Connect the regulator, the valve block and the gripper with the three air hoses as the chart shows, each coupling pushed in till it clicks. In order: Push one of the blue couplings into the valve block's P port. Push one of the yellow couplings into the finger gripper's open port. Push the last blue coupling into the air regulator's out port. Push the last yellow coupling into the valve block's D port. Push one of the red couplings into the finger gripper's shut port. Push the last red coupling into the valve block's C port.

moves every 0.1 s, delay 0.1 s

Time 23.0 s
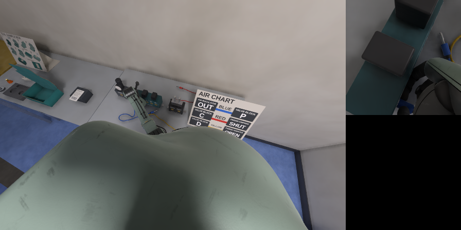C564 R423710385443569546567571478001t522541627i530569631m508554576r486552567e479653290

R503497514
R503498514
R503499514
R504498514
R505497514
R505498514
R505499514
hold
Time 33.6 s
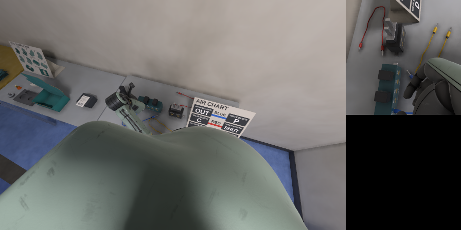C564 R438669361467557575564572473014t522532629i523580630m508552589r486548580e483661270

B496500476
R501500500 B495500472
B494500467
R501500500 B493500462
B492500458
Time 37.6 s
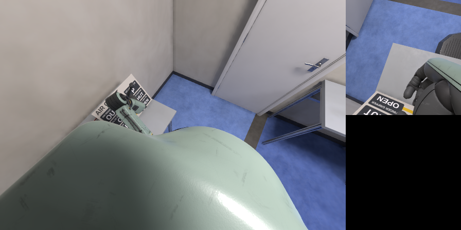C564 R438669360467558575564572473014t522532629i523580630m508552589r486548580e482661267

B461500506
B454500506
B448500506
B444499506
B442499505
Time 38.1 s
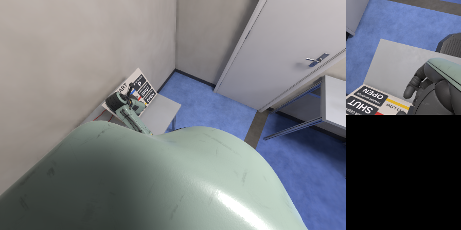C564 R438669361467558575564572473014t522532629i523580630m508552589r486548580e481661267

B440499503
B439499503
B441499503
B444499501
B448499501
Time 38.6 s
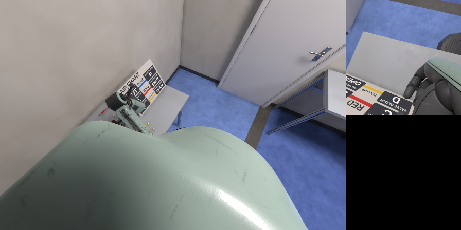C564 R438669361467557575564572473014t522532629i523580630m508552589r486548580e482661268

B454499500
B460499499
B468499499
R501500502500500500500 B476499499
B486499498
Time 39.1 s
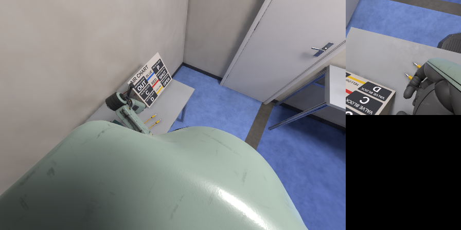C564 R438669361467557575564572473014t522532629i523580630m508552589r486548580e484661271

B494499498
B499499502
B500499510
B501499519
B501499527
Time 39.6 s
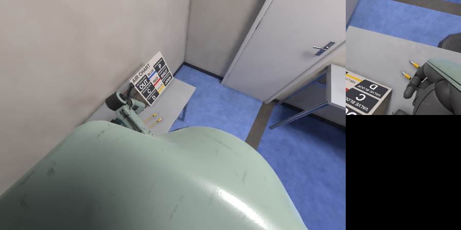C564 R438669361467557575564572473014t522532629i523580630m508552589r486548580e483661270

R498500498 B500499534
B500499541
B500499546
R500500500 B500499552
B500499556
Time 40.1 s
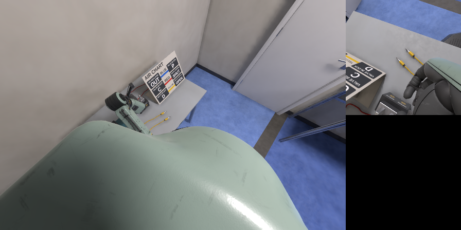C564 R438669361467557575564572473014t522532629i523580630m508552589r486548580e482661270

B500499560
B500499563
B500499565
B501499567
B501499567
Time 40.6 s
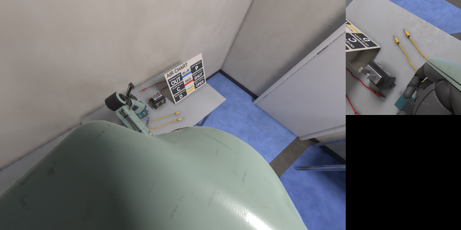C564 R438669361468557575564572473014t522532629i523580630m508552589r486548580e482661270

R500500500 B500499566
B500499564
B501499562
B501499558
B500499554
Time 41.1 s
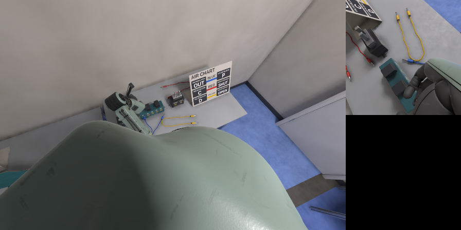C564 R438669361468557575564572473014t522532629i523580630m508552589r486548580e483661270

B500499549
B501499543
B501499537
B501499531
B501499524
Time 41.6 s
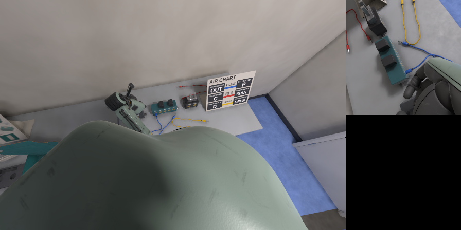C564 R438669361468557575564572473014t522532629i523580630m508552589r486548580e483661270

R502500500 B500499516
B500499508
R501499500
hold
hold
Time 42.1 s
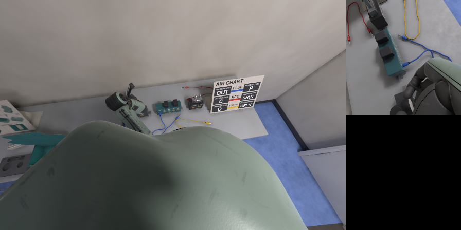C564 R438669361468557575564572473014t522532629i523580630m508552589r486548580e484661270

hold
hold
R502501499 B500500500
R512505499499502499500
R525511498499504498500
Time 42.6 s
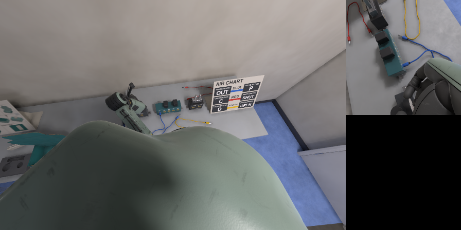C564 R439669361467557575564572473014t522532629i523580630m508552589r486548580e484661270

R538517496498507496500
R549521495497509495500
R554523494497510495500
R556524494496510494500
R556523494495511494500
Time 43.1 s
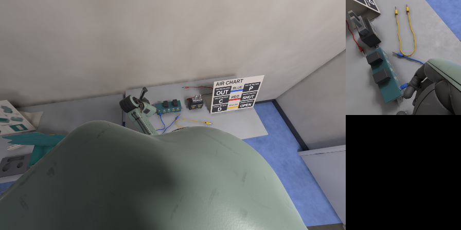C564 R464680358484563576564565460014t522532629i523580630m508552589r486548580e495665262

R555523493495511494500
R555523493494512494500
R556523493493512494500
R557523493493511494500
R556523493493510494500
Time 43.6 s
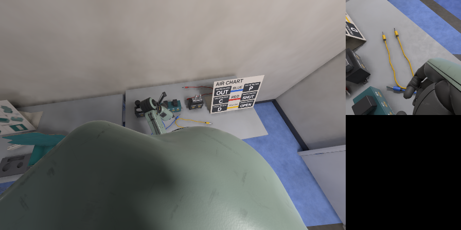C564 R496693354506572569560553440014t522532629i523580630m508552589r486548580e502666256

R556523494493510495500
R556524493493510496500
R556524493492510496500
R557523493491509497500
R557523493491509498500
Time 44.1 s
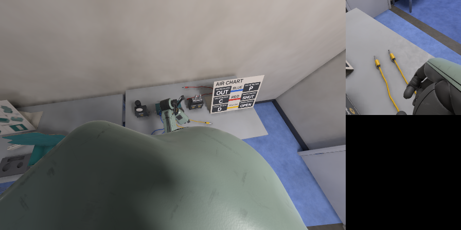C564 R528707350522580556551539424014t522532629i523580630m508552589r486548580e505666257

R556525493491509498500
R555525493490508499500
R553526494490508500500
R545526496491507500500
R535524498493505500500
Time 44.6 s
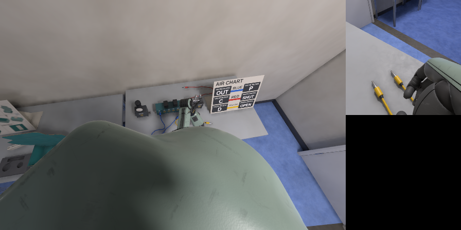C564 R556720346529588539540526412014t522532629i523580630m508552589r486548580e509665265

R523520500494504501500
R513516502495503501500
R506509502
hold
R500500500
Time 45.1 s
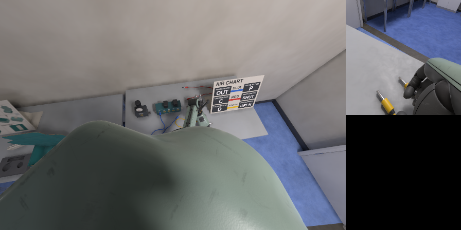C564 R567730345530591528534517407014t522532629i523580630m508552589r486548580e514662274

hold
R501501500499500500500
R505505503495500498500
R509510505491499496500
R511515505490499496500
